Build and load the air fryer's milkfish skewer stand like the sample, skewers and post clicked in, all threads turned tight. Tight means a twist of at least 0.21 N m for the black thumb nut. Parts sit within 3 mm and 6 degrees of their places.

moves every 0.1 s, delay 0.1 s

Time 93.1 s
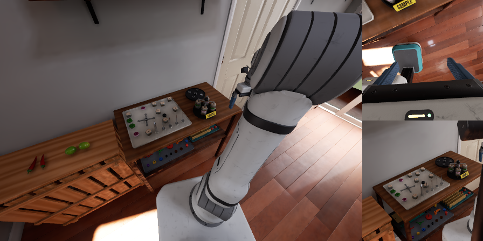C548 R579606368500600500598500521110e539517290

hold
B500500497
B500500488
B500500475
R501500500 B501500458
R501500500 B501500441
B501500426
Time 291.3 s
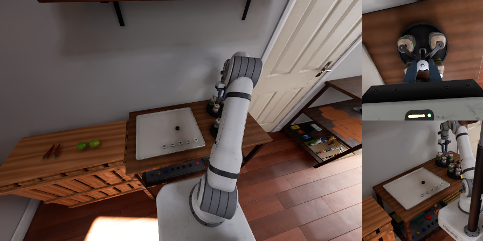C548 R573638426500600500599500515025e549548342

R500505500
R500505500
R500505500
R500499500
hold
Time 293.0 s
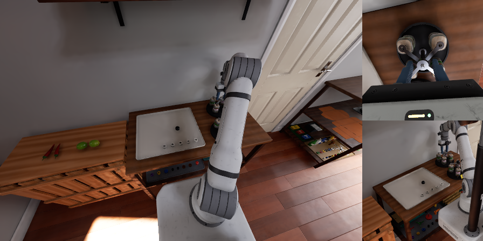C548 R573639426500600500599500515043e549548342

R496474497
R486468491
R473472484
R462483477
R455497473
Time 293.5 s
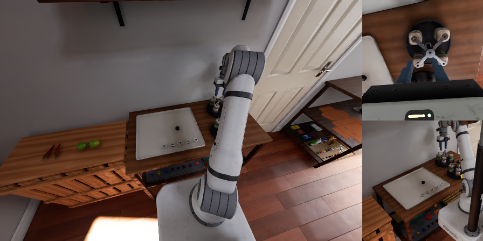C548 R564627421500600500599500515043e544539335

R453506471
R453510471
R454513471
R454516472
R454518472
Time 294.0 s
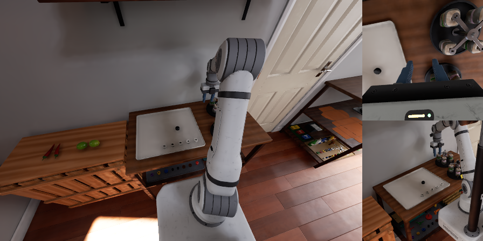C548 R543632408500600500599500515043e535531326

R455518472
R455517472
R455518472
R455518473
R455518473
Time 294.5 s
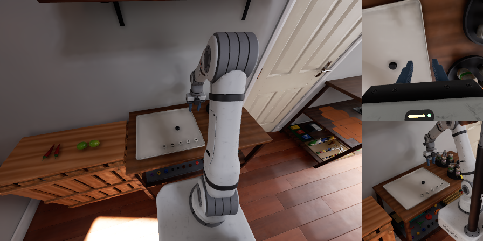C548 R518642393500600500599500515043e524527319

R455517473
R455517473
R458517474
R465518478
R478519486
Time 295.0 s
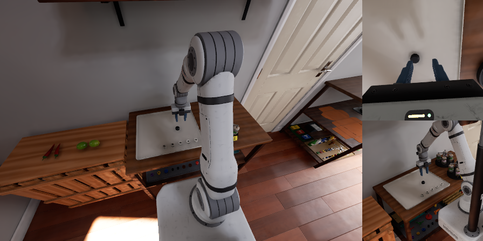C548 R498650381500600500599500515043e517526316

R490516494
R497509498
hold
hold
hold
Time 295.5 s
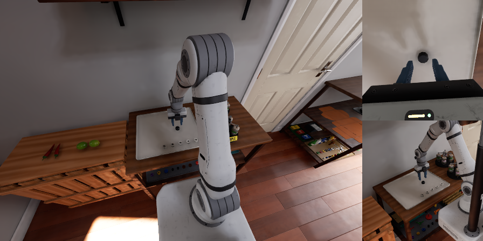C548 R494655379500600500599500515043e513528318

R501508500500500500495
R501517500
R501521500
R500518500
R500514499
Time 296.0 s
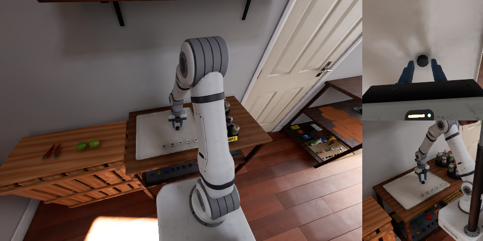C548 R494661378500600500599500515038e512530321

R500512499
R500507500
hold
hold
R500500499500499500462
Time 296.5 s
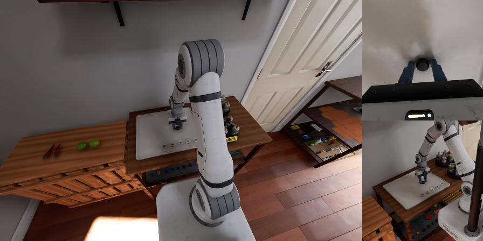C548 R494665378500600500599500515038e511532325

hold
R500500500
hold
hold
hold
hold
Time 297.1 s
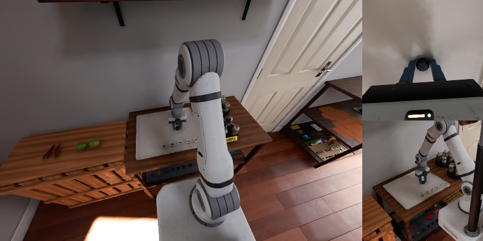C548 R494665378500600500599500516031e511532325

hold
R501498500
R501487500
R505476503
R518470511
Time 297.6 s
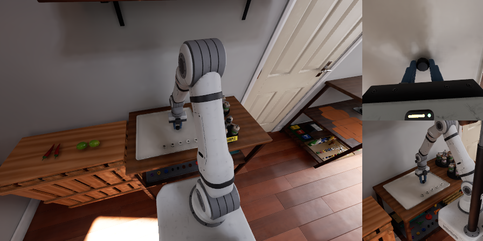C548 R494662378500600500599500516029e512531323

R534472520
R545476528
R549479530
R549481530
R550482530
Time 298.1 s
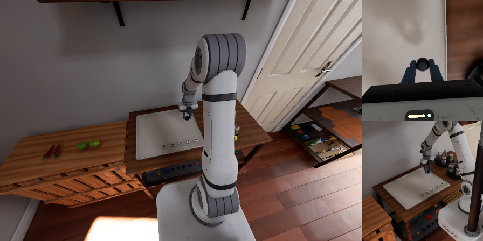C548 R513649390499600500599501515029e521528321

R550482530
R550482531
R549481531
R549481531
R549482530
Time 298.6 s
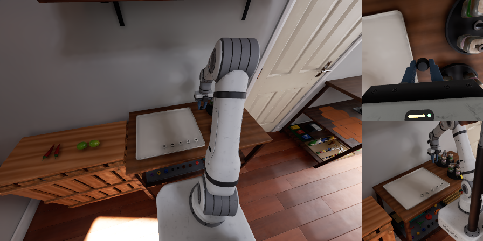C548 R538640405499600500599501516029e532531326

R550482530
R550483530
R549483530
R547486529
R543490527
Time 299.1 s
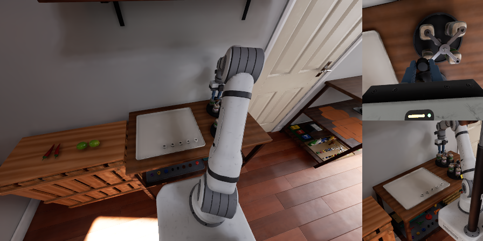C548 R563631420500600500599501516029e542539334

R530502518
R516512510
R504512503
hold
hold
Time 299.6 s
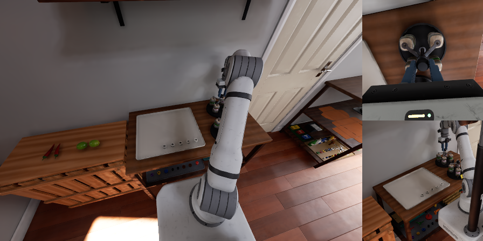C548 R573634427500600500599500516029e549547341

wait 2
R500501499
R500503499
R499505499500501500500
R499506499
R500506499
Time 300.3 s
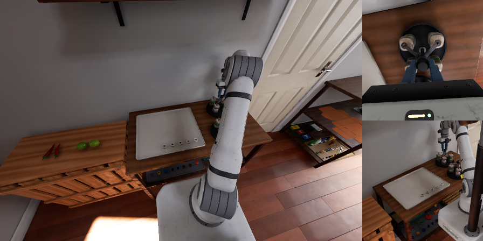C548 R573635426500600500599500515029e549547341

R500506500
R500500500
hold
hold
hold
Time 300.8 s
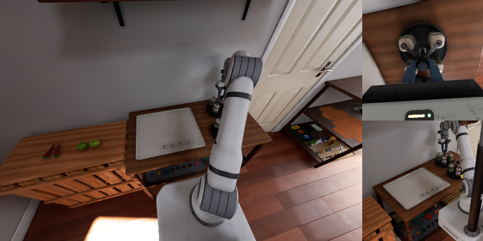C548 R573636426500600500599500515029e549547341

hold
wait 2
R500500500500512500500
R500501500500531500500
R500502500500546500500
R500503500500551500500
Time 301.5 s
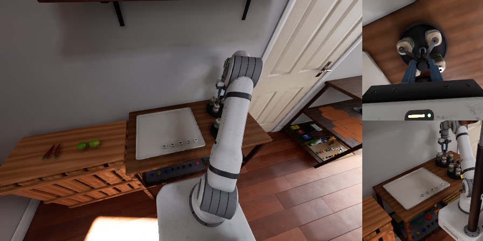C548 R573636426500600500599500488029e549547342

R500503500500551500500
R499502500500551500500
R499502500500552500500
R499502500500552500500
R499503500500552500500
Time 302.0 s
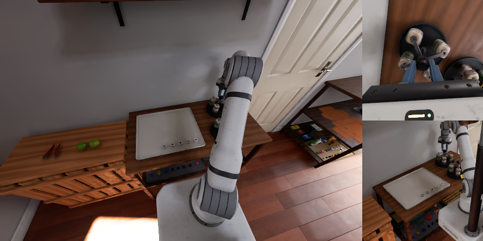C548 R573636426500600500553500415029e549547341

R499502501500551500500
R499502501499551500500
R499502501499551500500
R499502501500552500500
R499502501500552500500
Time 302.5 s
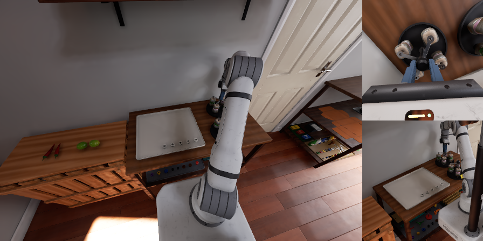C548 R573636426500600500469500405029e549547342

R499502502499552500500
R499502502500551500500
R499502502500551500500
R499502502500552500500
R499503502500551500500
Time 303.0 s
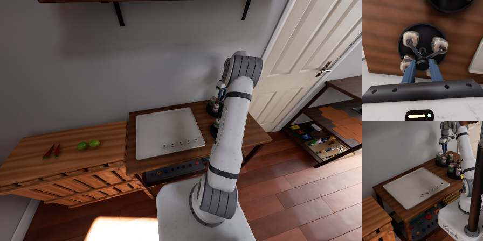C548 R573636426500600500404500473029e549547342

R499503502500537500500
R500503502500518500500
R500502502500505500500
hold
hold
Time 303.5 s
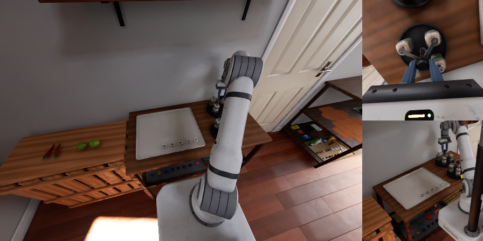C548 R573636426500600500400500507029e549547341

R500500502
R500499502
hold
hold
hold
R500500500500500500500
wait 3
R500500500500500500510
R500500500500500500508
hold
hold
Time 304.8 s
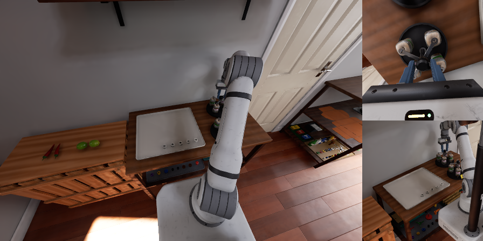C548 R573636426500600500400500508039e549547341

R500499501500490500500
R500499502501467501500
R500499502501446501500
R500500500500437500500
R500500500500436500500
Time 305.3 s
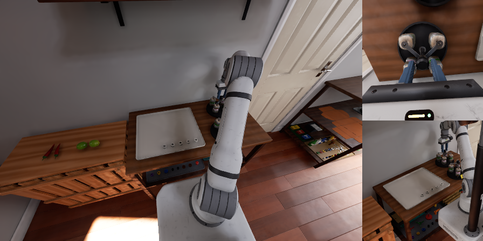C548 R573636426500600500405500469037e549547341

R500500500500436500500
R500499500500436500500
R500499499500435500500
R499500500500435500500
R500500500500435500500
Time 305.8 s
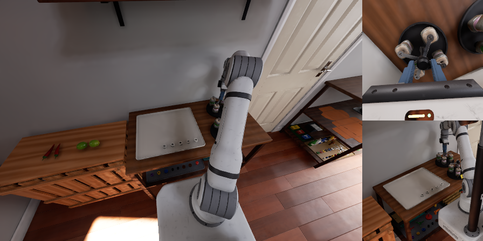C548 R573636426500600500485500401037e549547341

R500500500500436500500
R500500500500436500500
R500500500500436500500
R501500500500435500500
R500499499500435500500
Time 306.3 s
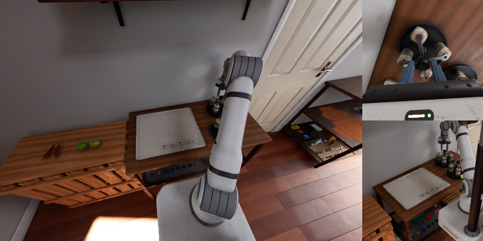C548 R573636426500600500582500443037e549547341

R500499499500435500500
R500500500500436500500
R500500500500436500500
R500500500500436500500
R500500500500435500500
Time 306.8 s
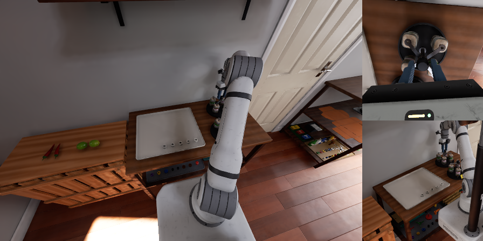C548 R573636426500600500588500548037e549547341

R500500500500435500500
R500500500500436500500
R500499500500436500500
R500499500500435500500
R500500500500435500500
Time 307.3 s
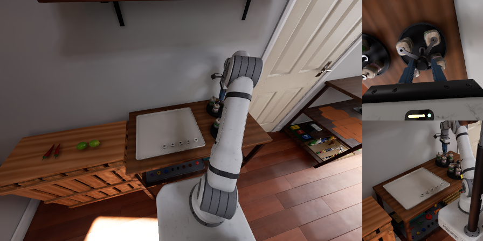C548 R573636426500600500496500600037e549547341

R500500499500436500500
R500500499501445500500
R500500500501467500500
hold
hold
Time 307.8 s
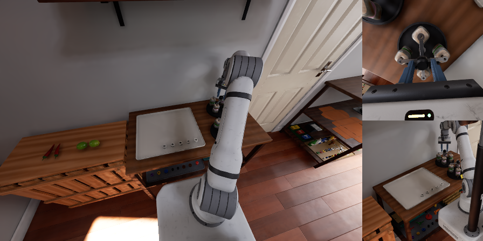C548 R573636426500600500417500555037e549547341

hold
R500499499500500500463
hold
hold
R500500500
hold
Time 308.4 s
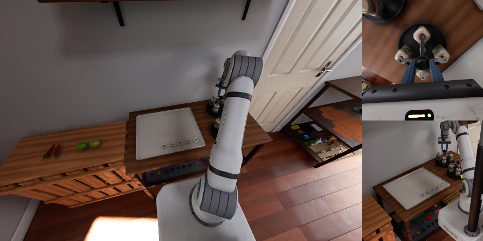C548 R573636426500600500416500554029e549546341

hold
R500500501500502500500
R500500501500520500500
R500500501500544500500
R499500501500560500500
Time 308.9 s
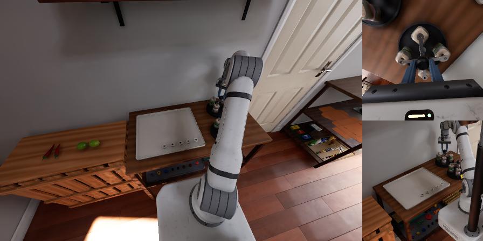C548 R573636426500600500426500567029e549547341

R499500501500565500500
R499500501500565500500
R499500501500565500500
R499500501500565500500
R499500501500566500500
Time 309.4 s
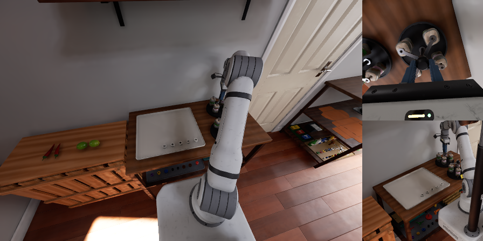C548 R573636426500600500526500597029e549547341

R499500501500566500500
R499500501500565500500
R499500502500565501500
R499500502500565501500
R500500502500566500500
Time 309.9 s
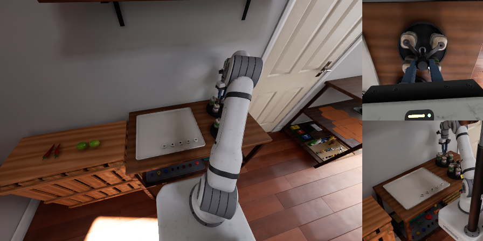C548 R573636426500600500598500520029e549547341

R500500502500566500500
R500500502501565500500
R500500502501565500500
R500500502501565500500
R500500502501566500500
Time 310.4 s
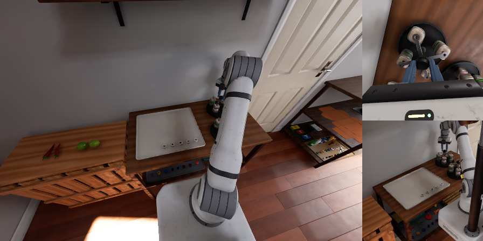C548 R573636426500600499561499421029e549547342

R500500501501566500500
R500500501501565500500
R500500501500565500500
R500500501500565500500
R500500501500565499500
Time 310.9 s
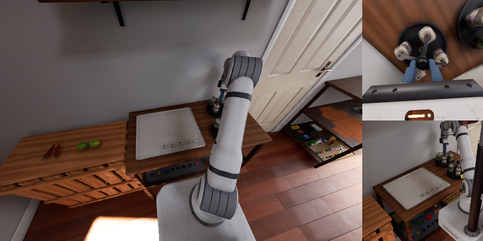C548 R573636426500600500456499410029e549547342

R500500501500565499500
R500500501500565499500
R500500501500563500500
R500500501500544500500
R500500501500521500500
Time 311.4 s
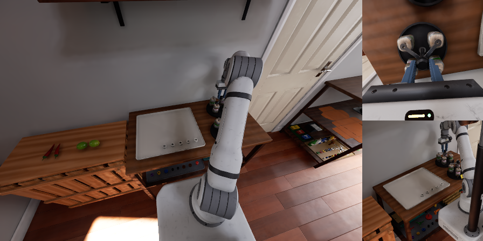C548 R573636426500600500400500503029e549547342

hold
hold
R500500500500500500500
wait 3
R500500500500500500510
R500500500500500500508
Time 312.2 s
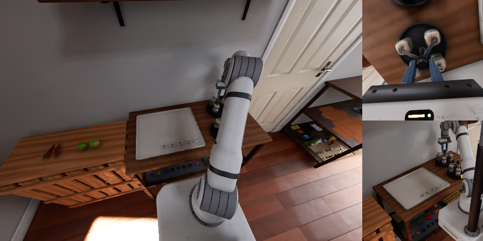C548 R573636426500600500400500508029e549547341

hold
hold
hold
R500500500500484500500
R500500500500460500500
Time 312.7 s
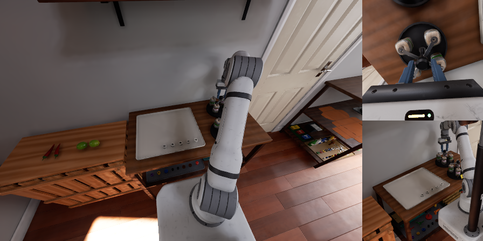C548 R573636426500600500400500507037e549547341

R500500500500442500500
R500500500501436500500
R500500500501435500500
R500499500500436500500
R500499500500436500500
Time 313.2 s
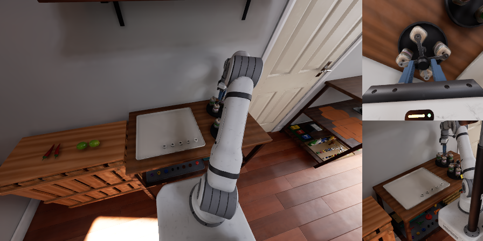C548 R573636426500600501440500420037e549547341

R500500500500436500500
R500500499500435500500
R500500500500435500500
R500500500500435500500
R500500500500436500500
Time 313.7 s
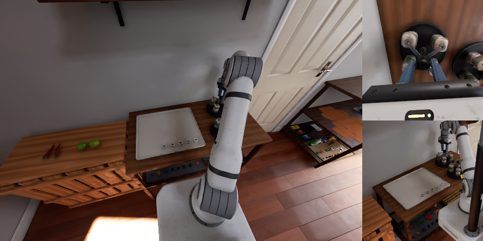C548 R573636426500600500545500411037e549547341

R500499499500436500500
R500499500500436500500
R500500500500436500500
R500500500500435500500
R500500500500435500500
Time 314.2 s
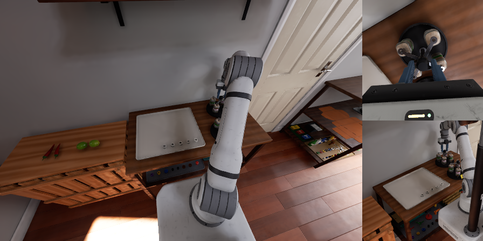C548 R573636426500600500600500500037e549547341

R500499500500436500500
R500500500500436500500
R500500500500436500500
R500500499500435500500
R500500500500435500500
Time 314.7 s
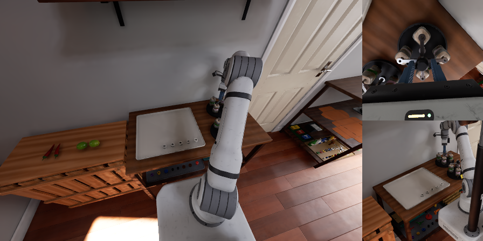C548 R573636426500600500544500590037e549547341

R500500500500436500500
R500500500500436500500
R500500499500436500500
R500499499500436500500
R500499500500451500500
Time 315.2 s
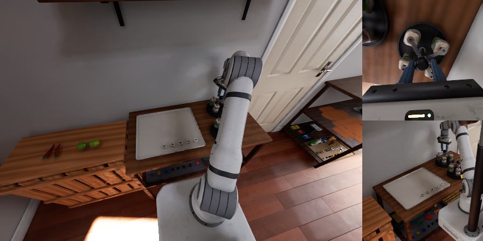C548 R573636426500600500439500580037e549547342

R500500500500474500500
R500500500
hold
hold
R500500500500501500463
hold
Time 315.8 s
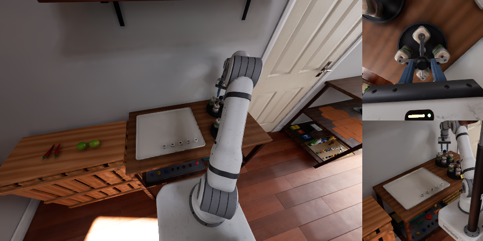C548 R573636426500600500416500555037e549547342

hold
hold
R499500500501505500500
R499500500501527501500
R499500500500549501500
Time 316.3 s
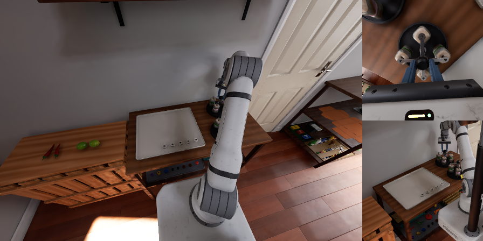C548 R573636426501600500418500557029e549547341

R499500501500562500500
R499500501500565500500
R499500501501565500500
R499500501501565500500
R499500501501565500500
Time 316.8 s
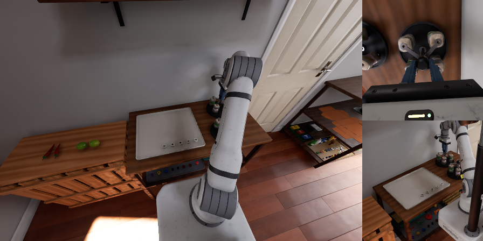C548 R573636426500600500511500599029e549547342

R499500501501565500500
R499500502501565500500
R499500502500565500500
R499500502500565500500
R499500502500565500500
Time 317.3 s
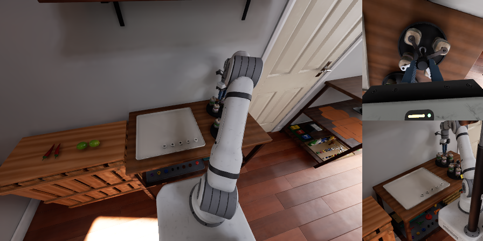C548 R573636426500600500590500544029e549547342

R500500502501565499500
R500500502500565499500
R500500502500565499500
R500500502500565499500
R500500502500565499500
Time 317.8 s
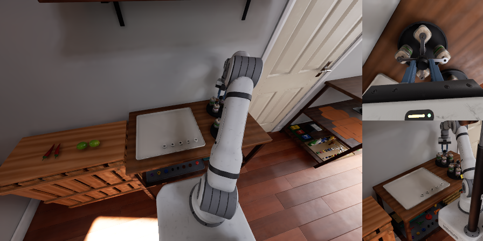C548 R573636426499600500572500431029e549547342

R501500502500565499500
R501500502500565499500
R501500501500566499500
R501500501500566499500
R501500501499565500500
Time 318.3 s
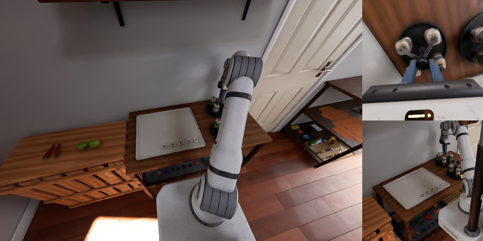C548 R573636426500600501481500402029e549547341

R501500501500564500500
R501500501500564500500
R500500500500565500500
R500500500500559500500
R500500500500538500500
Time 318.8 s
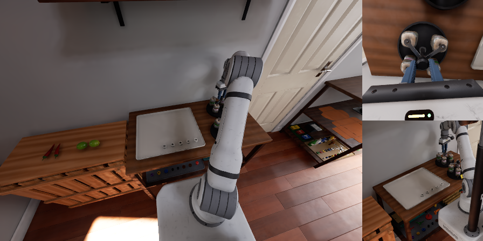C548 R573637426500600501404500474029e549547341

hold
hold
R500500500500500501510
R500500500500500500508
hold
